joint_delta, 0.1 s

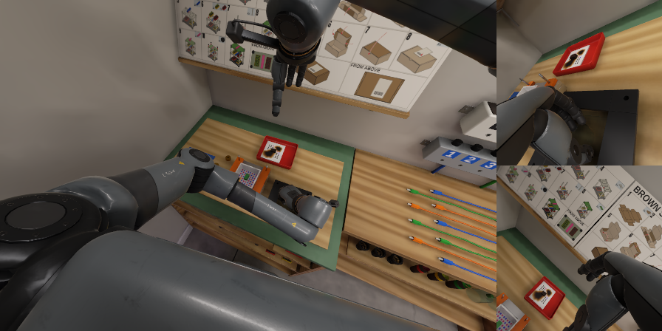R joints 96 44 -62 101 -111 94 -105, 503 49 453, 0 0 -100, 100 0 0, 96, tips 17 -13 122, 29 106 123, 6 107 125, -18 107 121. L joints 53 12 -97 90 26 -99 140, 432 -60 32, 0 0 -100, -78 -62 0, 31, tips 17 -23 123, 26 -70 125, 6 -71 125, -13 -41 60. Torso joints 769. Base. Head 16 56. Camera 119 20 712, 54 15 -83, 28 -96 0

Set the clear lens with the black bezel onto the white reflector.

L503507504511498501497485t503471491i499515496m500515495r500499498 B500500500
